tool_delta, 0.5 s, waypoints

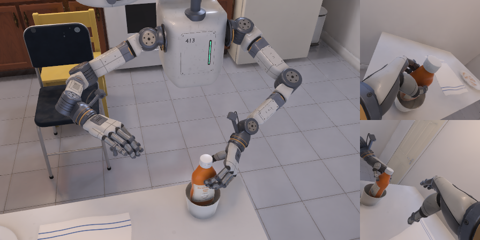R -153 713 705, 46 83 -31, 70 -56 -44, 96, tips 15 -12 123, 21 106 124, 4 106 125, -13 107 122, -28 104 102. L 87 843 731, -86 47 -22, -24 2 97, 45, tips 15 -19 124, 21 -78 125, 4 -78 126, -13 -77 122, -27 -73 109. Camera 1016, 0 64 77, 100 -1 0

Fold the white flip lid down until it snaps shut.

R500500500500500500500t500500500r500500500 L464501519500500500485t502468490i500519496m501511497r500504500l500500500
